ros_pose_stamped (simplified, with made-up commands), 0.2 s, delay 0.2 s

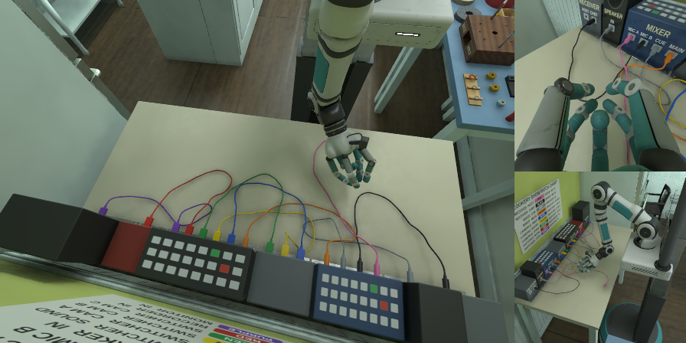R 460 98 94, 63 53 -57, 3 -75 -66, 25, tips 0 -28 146, 27 -9 147, 7 10 147, 12 -17 93, -11 -4 147. Base. Camera 762 -85 735, -39 -15 -91, -21 97 -7
pose: {position: {x: 0.4604, y: 0.0976, z: 0.0944}, orientation: {x: -0.880, y: 0.103, z: -0.317, w: 0.338}}
gripper: {position: 0.0246}
thumb: {thumb_x: 0.0000, thumb_y: -0.0281, thumb_z: 0.1464}
index: {index_x: 0.0273, index_y: -0.0092, index_z: 0.1467}
middle: {middle_x: 0.0069, middle_y: 0.0098, middle_z: 0.1469}
ring: {ring_x: 0.0120, ring_y: -0.0169, ring_z: 0.0929}
little: {little_x: -0.0114, little_y: -0.0040, little_z: 0.1469}
base: {forward: 0.0000, left: 0.0000, turn_left: 0.000}

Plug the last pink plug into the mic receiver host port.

pose: {position: {x: 0.3725, y: 0.0626, z: 0.0874}, orientation: {x: -0.886, y: -0.033, z: -0.258, w: 0.383}}
thumb: {thumb_x: 0.0000, thumb_y: -0.0280, thumb_z: 0.1468}
index: {index_x: 0.0274, index_y: -0.0091, index_z: 0.1459}
middle: {middle_x: 0.0069, middle_y: 0.0097, middle_z: 0.1469}
ring: {ring_x: 0.0119, ring_y: -0.0168, ring_z: 0.0929}
little: {little_x: -0.0113, little_y: -0.0039, little_z: 0.1469}
base: {forward: -0.0001, left: 0.0000, turn_left: 0.000}
